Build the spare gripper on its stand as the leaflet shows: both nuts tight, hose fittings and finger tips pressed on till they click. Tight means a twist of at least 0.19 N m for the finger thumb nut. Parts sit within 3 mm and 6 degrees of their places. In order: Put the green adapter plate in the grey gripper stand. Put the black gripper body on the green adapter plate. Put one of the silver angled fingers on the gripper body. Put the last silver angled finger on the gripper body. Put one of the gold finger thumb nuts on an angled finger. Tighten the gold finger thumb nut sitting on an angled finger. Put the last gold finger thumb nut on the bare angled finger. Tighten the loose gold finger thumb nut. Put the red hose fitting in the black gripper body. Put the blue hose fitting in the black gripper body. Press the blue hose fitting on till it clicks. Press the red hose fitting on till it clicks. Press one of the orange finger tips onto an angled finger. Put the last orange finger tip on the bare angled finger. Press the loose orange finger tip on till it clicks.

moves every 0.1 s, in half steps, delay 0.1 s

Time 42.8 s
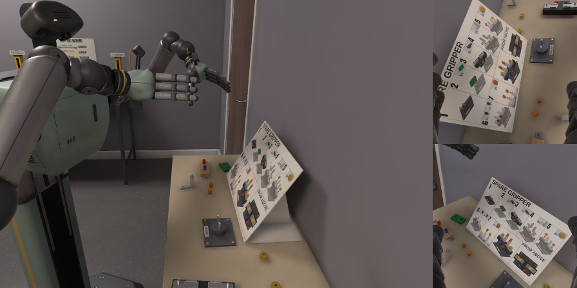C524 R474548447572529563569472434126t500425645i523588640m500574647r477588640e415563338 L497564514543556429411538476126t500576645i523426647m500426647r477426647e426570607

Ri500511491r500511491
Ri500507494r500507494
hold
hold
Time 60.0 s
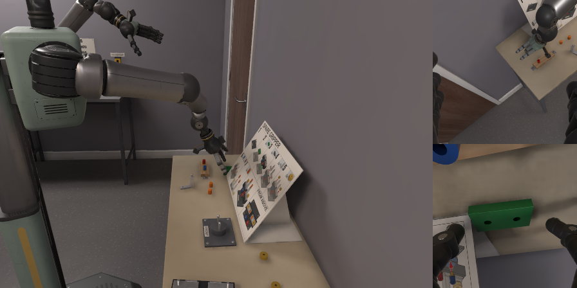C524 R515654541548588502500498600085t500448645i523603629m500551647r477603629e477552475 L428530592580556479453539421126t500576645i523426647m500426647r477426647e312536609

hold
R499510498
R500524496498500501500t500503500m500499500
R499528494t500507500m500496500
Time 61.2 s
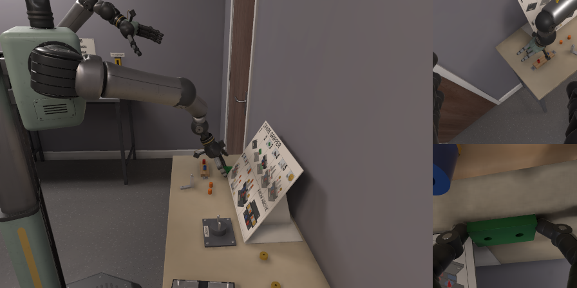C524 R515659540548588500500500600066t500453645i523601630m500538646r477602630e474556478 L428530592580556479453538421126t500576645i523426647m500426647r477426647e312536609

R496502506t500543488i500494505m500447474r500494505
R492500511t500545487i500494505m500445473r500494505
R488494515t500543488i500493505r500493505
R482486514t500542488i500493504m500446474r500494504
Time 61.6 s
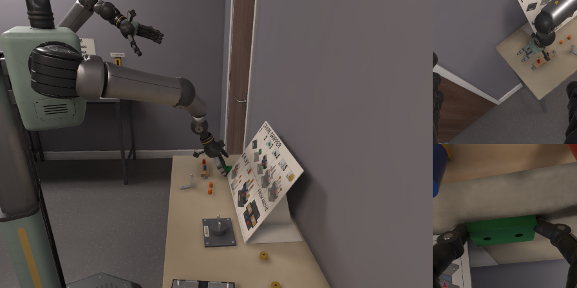C524 R515659542548588500500500600065t500455645i523594636m500537646r477594637e474556479 L428530592580556479453538421126t500576645i523426647m500426647r477426647e312536609

R480478510503500501500t500541489i500493504m500447476
R486480503t500540489i500493504r500496502
R493490499i500493504m500448477r500495503
Rt500540490i500493504r500495503
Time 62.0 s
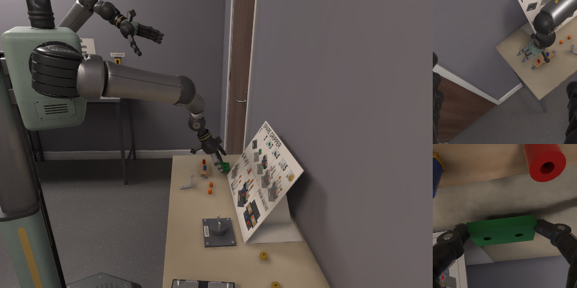C524 R511656545547588501500499600065t500455644i523586641m500537646r477587641e474554480 L428530592580556479453538421126t500576645i523426647m500426647r477426647e312536609

Rt500539490i500493503r500495502
R499496498m500449477r500497501
R498474496503500501500r500497501
R496444493504498500500r500496502
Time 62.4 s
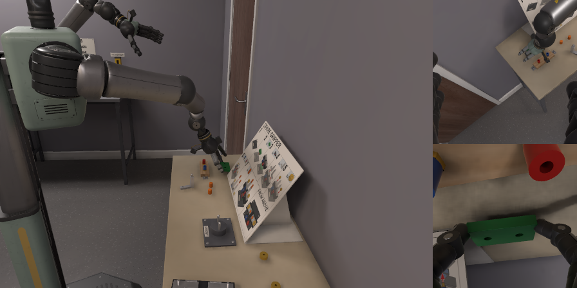C524 R511656545547588501500499600065t500455644i523578645m500537646r477581643e474554480 L428530592580556479453538421126t500576645i523426647m500426647r477426647e312536609

R498418483507496501500e539444462
R496404471509496504500e545434448
R498402452509496504500e548436428
R496410435509496504500t500541489m500447476e546442414
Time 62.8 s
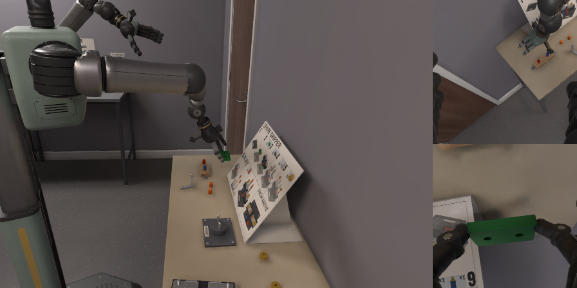C524 R511638541546589508497493600065t500455645i523577645m500537646r477578645e482543471 L428530592580556479453538421126t500576645i523426647m500426647r477426647e312535609

R494426418508496503500t500544487m500444473
R491440403505496502500m500444472
R489458395504498503500t500544486
R491472390504498503500m500443471
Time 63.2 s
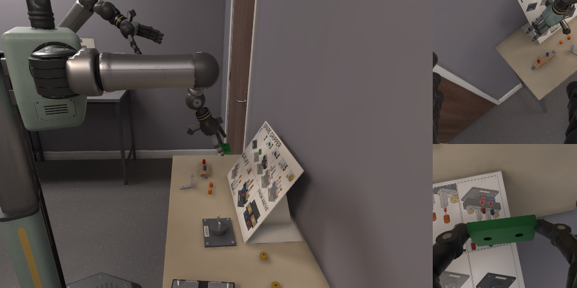C524 R510623523544589514494487599065t500455645i523577645m500537646r477578645e491533449 L428530592580556479453538421126t500576645i523426647m500426647r477426647e312536609

R491486390504498503500
R490494388503498501500e501490387
R490502388500498500500
R490510388500498500500
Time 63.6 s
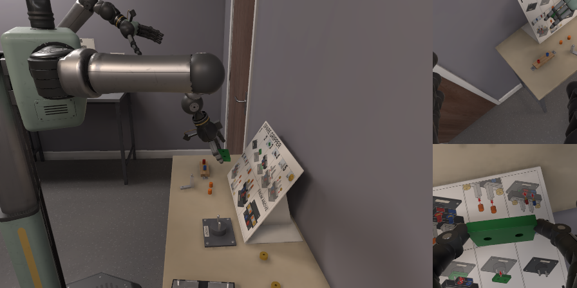C524 R508621500543589517492484598065t500455645i523577645m500537646r477578645e494530424 L428530592580556479453538421126t500576645i523426647m500426647r477426647e312536609

R491516390500498500500
R491520390497498499500
R490524393e464510395
R488530394496500497500
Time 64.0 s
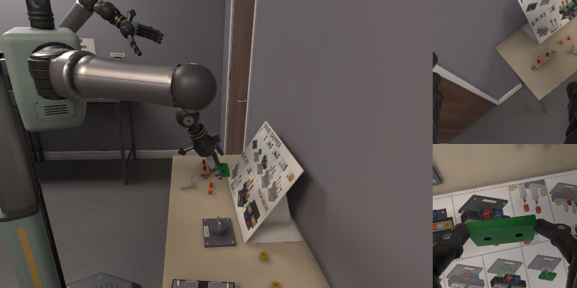C524 R506624476543589517491485598064t500455645i523577645m500537646r477578645e489532399 L428530592580556479453538421126t500576645i523426647m500426647r477426647e312536609

R490534397495500498500
R491540399495498498500
R491546403494498496500
R490552406493500495500
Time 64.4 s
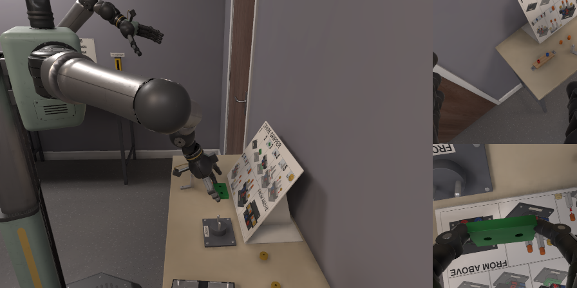C524 R504633454544588514490489599064t500455645i523577645m500537646r477578645e477536377 L428530592580556479453538421126t500576645i523426647m500426647r477426647e312536609

R493554425494502496500
R496550448495500498500
R498532474
R498512492499500498500
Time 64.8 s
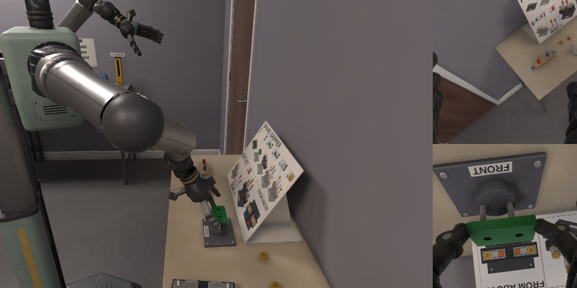C524 R503644439546588510489494599064t500455645i523577645m500537646r477578645e467540365 L428530592580556479453539421126t500576645i523426647m500426647r477426647e312536609

hold
hold
hold
hold
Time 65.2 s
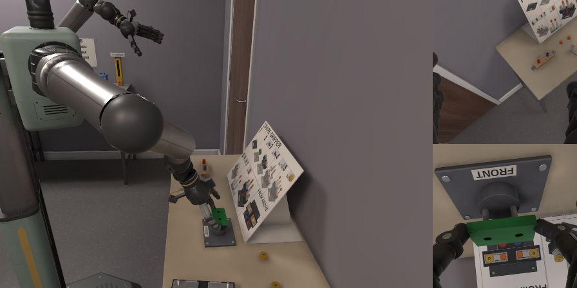C524 R503645439547588510490494599064t500455645i523577645m500537646r477578645e467541365 L428530592580556479453538421126t500576645i523426647m500426647r477426647e312536609

hold
R498498501
hold
hold
R496498497498504496500
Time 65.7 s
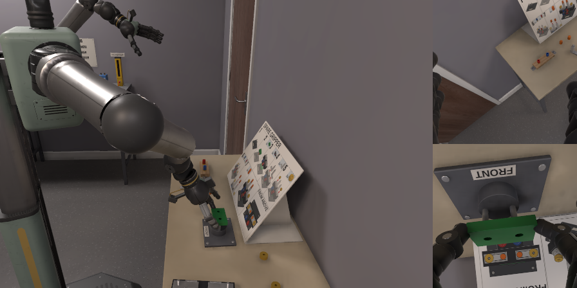C524 R503645439547588510490494599064t500455645i523577645m500537646r477578645e467541365 L428530592580556479453538421126t500576645i523426647m500426647r477426647e312536609

R496496497496508493500
R497498499
R497502499
R497506499
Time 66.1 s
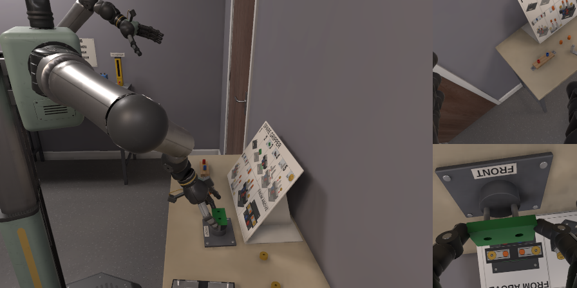C524 R503645439550587507493496600064t500455645i523577645m500537646r477578645e468541367 L428530592580556479453538421126t500576645i523426647m500426647r477426647e312536609

R497506499
R499510498
R499516498e508500507
R499520498
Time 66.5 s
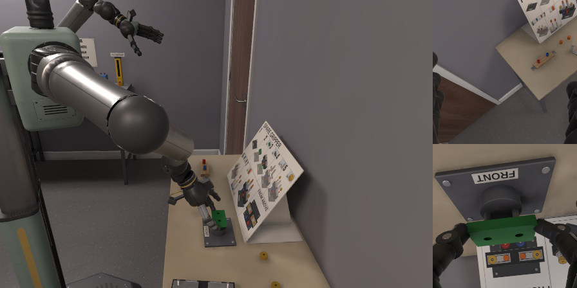C524 R503647439550587507493496600064t500455645i523577645m500537646r477578645e469542367 L428530592580556479453539421126t500576645i523426647m500426647r477426647e312536609

R500518500
R497518499
R497516499
R497510499
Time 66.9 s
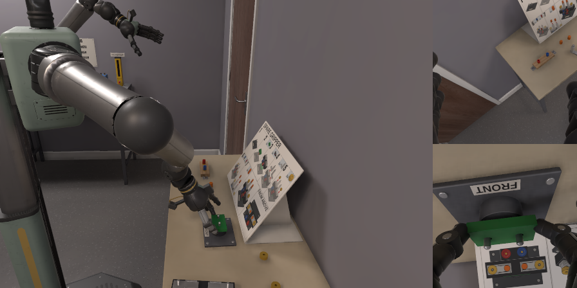C524 R503652439550587507493496600064t500455645i523577645m500537646r477578645e470543369 L428530592580556479453538421126t500576645i523426647m500426647r477426647e312536609

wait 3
Rt500524496m500468491
R499500498t500501500m500500501
Rt500499500
Rm500499500
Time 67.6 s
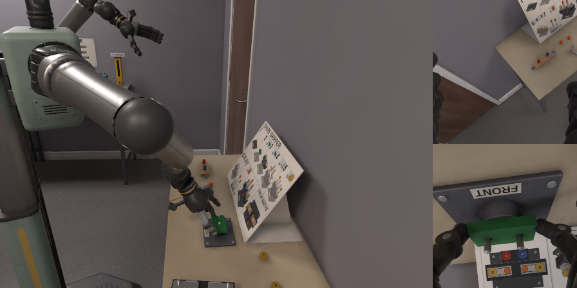C524 R503652439550587507493496600066t500454645i523577645m500538646r477578645e470543369 L428530592580556479453538421126t500576645i523426647m500426647r477426647e312536609

Rt500499500m500499499
R497498499t500499500i500502499m500500499r500502499
Rt500495501i500505498m500505500r500505498
Rt500492500i500514493m500509500r500514492
Rt500492500i500517491m500509500r500514492
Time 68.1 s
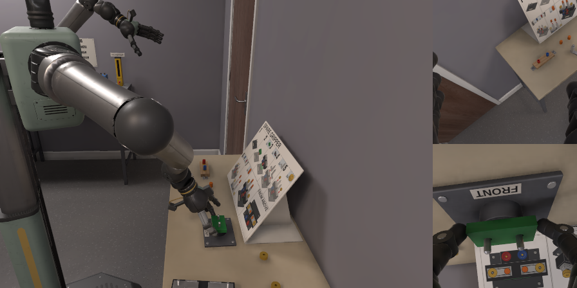C524 R503652439550587507493496600072t500451645i523579644m500541646r477580645e470543369 L428530592580556479453538421126t500576645i523426647m500426647r477426647e312536609

Rt500496500i500513491m500505500r500513491
Rt500499500i500511492r500512491
Rt500502500i500504496r500509493
Rt500503500i500507494r500506495
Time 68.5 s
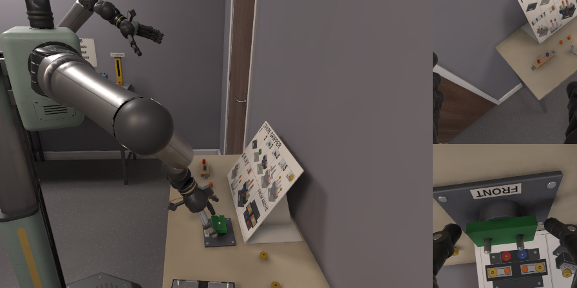C524 R503652439550587507493496600087t500444645i523596635m500549647r477596635e470543369 L428530592580556479453538421126t500576645i523426647m500426647r477426647e312536609

R499488498497496499500m500502500r500503497
R498468496490488498500
R496458484477472498500
R495462469463456499500
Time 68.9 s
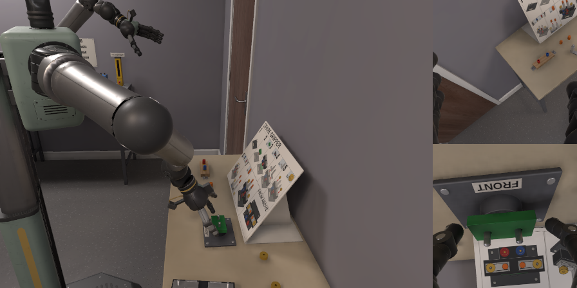C524 R503649439550587506489499599086t500447645i523603629m500550647r477602630e470542368 L428530592580556479453538421126t500576645i523426647m500426647r477426647e312536609

R495470455455444500500
R494480449454440503500
R495484446455440505500
R494488445457440504500
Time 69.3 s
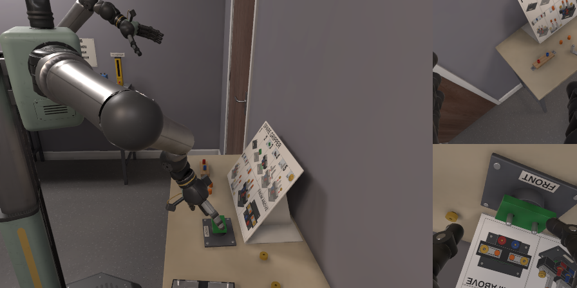C524 R502642430548588499452527583086t500447645i523603629m500551647r477602629e466539364 L428530592580556479453538421126t500576645i523426647m500426647r477426647e312536609

R492490446458440506500
R492492446459438508500
R495494446462436508500
R493496443463436510500
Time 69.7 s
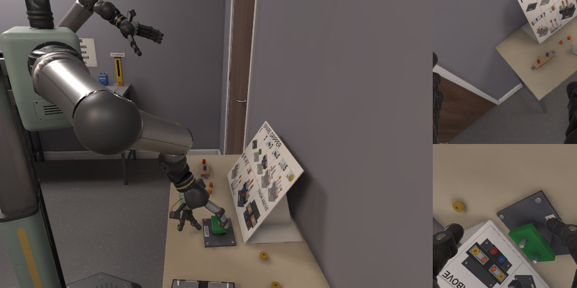C524 R501640419545589493420544541086t500447645i523603629m500551647r477602629e458538357 L428530592580556479453538421126t500576645i523426647m500426647r477426647e312536609

R493496443463436512500
R494498445465434511500
R493500443466432513500e445502472
R493500443469432514500
